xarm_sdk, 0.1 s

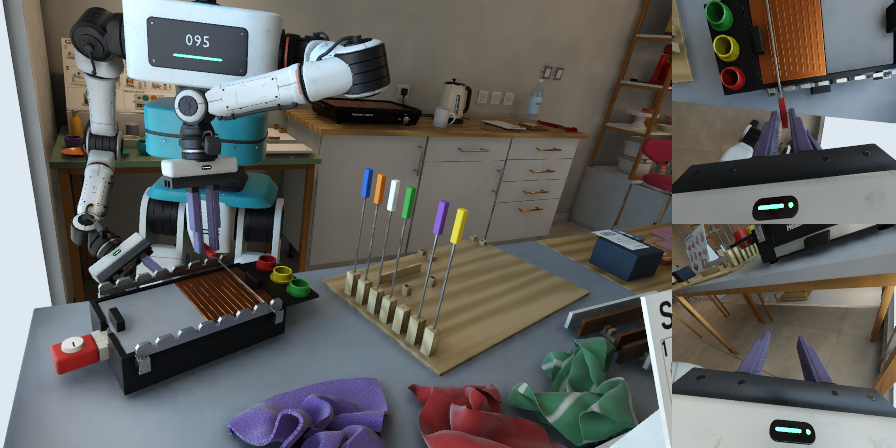R 298 -33 676, 42 82 -39, 71 -56 -43, 50. L 365 67 851, 15 10 -98, 61 -79 1, 19. Base. Camera 1137 244 1241, -92 8 -38, 4 99 11
right.set_servo_cartesian([297.8, -33.3, 675.8, -132.6, -54.6, 9.9])
right.set_gripper_position(332)
left.set_servo_cartesian([365.4, 67.4, 851.0, 179.2, -10.7, 37.9])
left.set_gripper_position(124)
base.move(0.0, 0.0, 0.0)

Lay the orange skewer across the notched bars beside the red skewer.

right.set_servo_cartesian([297.9, -33.2, 675.9, -132.7, -54.6, 9.9])
left.set_servo_cartesian([369.7, 76.9, 878.0, 177.5, -8.9, 40.2])
